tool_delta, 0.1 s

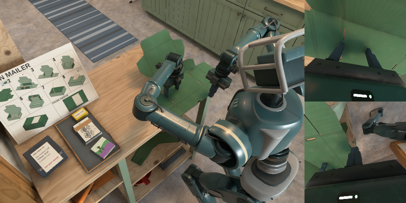R 278 874 757, -24 95 -20, 66 1 -75, 0. L 85 896 803, 0 100 0, 75 0 66, 66. Base. Camera 1761, -1 77 63, 100 2 0

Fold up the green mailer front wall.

R496498505500499500505 L501501507499501500497 B500500500
